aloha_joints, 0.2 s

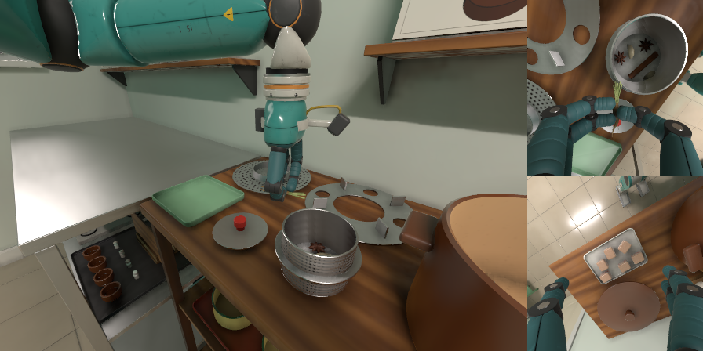R joints 86 100 -78 117 103 -81 -29, 369 -393 200, 0 0 -100, 43 90 0, 126, tips 0 -75 146, 12 74 147, -12 74 147. L joints 62 64 -52 114 -102 92 -97, 418 236 98, 2 0 -100, -92 -39 -2, 1, tips 0 11 129, 12 -8 130, -12 -6 130. Torso joints 481. Base. Head 42 25. Camera 177 61 269, 67 60 -42, 67 -74 0
[1.075, 1.115, -0.916, 1.984, -1.776, 1.609, -1.698, 0.01, 0.000, 0.011, 0.129, 0.012, -0.008, 0.130, -0.012, -0.006, 0.130, 1.501, 1.745, -1.358, 2.036, 1.791, -1.416, -0.509, 1.00, 0.000, -0.075, 0.146, 0.012, 0.074, 0.147, -0.012, 0.074, 0.147, 0.481, 0.000, 0.000, 0.000, 0.731, 0.438]

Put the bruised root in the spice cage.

[1.120, 0.988, -0.953, 1.985, -1.801, 1.644, -1.579, 0.00, 0.000, 0.009, 0.128, 0.012, -0.005, 0.129, -0.012, -0.003, 0.129, 1.501, 1.746, -1.357, 2.037, 1.791, -1.415, -0.508, 1.00, 0.000, -0.075, 0.146, 0.012, 0.074, 0.147, -0.012, 0.074, 0.147, 0.481, 0.000, 0.000, 0.000, 0.731, 0.437]
